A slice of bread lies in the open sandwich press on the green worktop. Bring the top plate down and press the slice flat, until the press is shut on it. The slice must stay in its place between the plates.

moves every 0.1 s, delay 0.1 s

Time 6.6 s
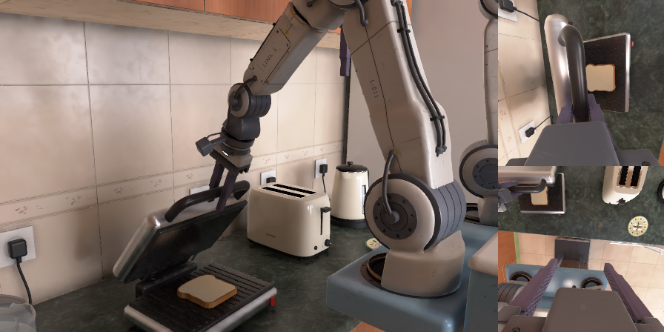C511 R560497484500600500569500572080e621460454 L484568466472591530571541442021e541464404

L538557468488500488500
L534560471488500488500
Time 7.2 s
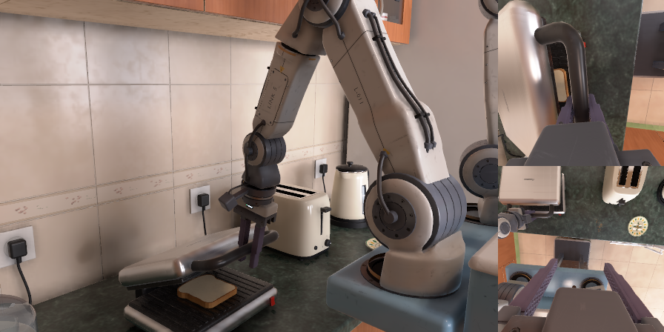C511 R560497484500600500569500572080e621460453 L501596451489599513577517438021e532470416

L512554489490500491500
L508544493493500494500
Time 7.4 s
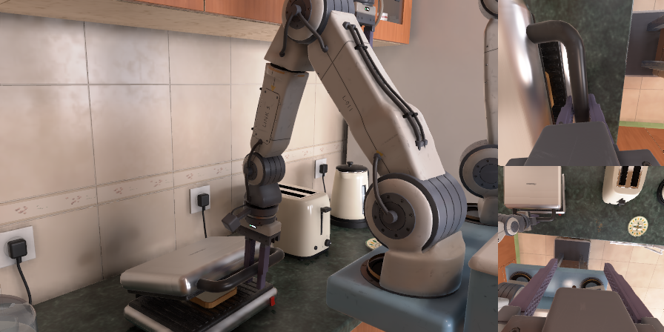C511 R560497484500600500569500572080e621460453 L504606448495600506578508437022e526475423

L504533496
L502523498
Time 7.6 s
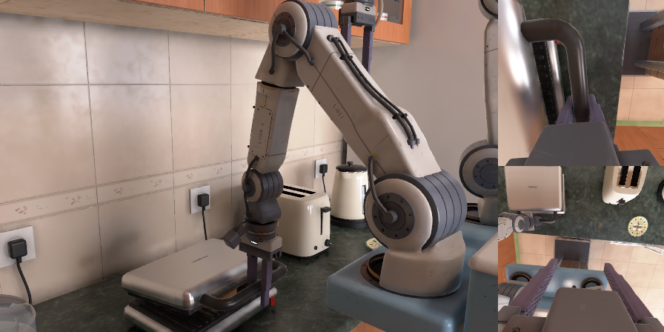C511 R560497484500600500569500572080e621460453 L506614447498600502578502437022e522481428

L501515500
L500508500499501499500
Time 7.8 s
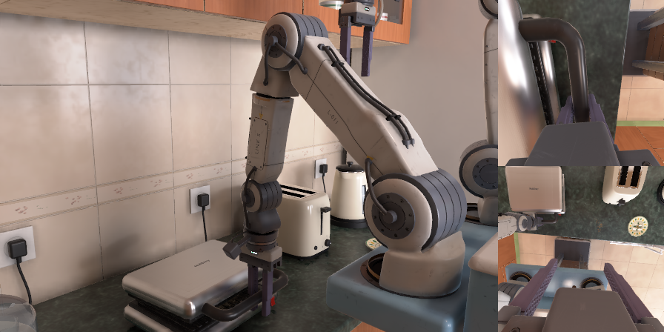C511 R560497484500600500569500572080e621460453 L507619446499600501578501437022e520484431

hold
hold
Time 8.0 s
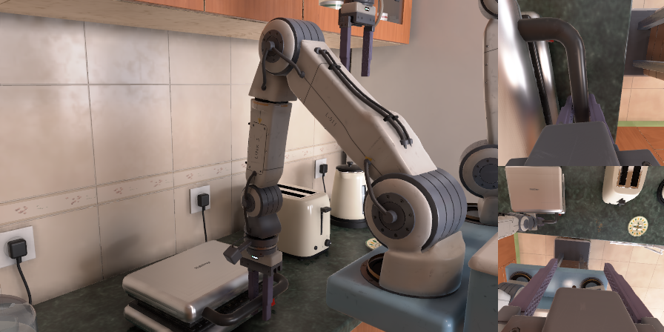C511 R560497484500600500569500572080e621460453 L507621446499600501578501437022e519486432

hold
hold
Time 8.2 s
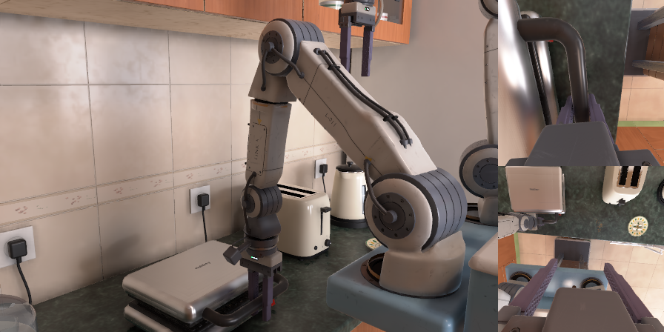C511 R560497484500600500569500572080e621460453 L507621446500600501578501437022e519486432

L499502501
L499504501
L499506501
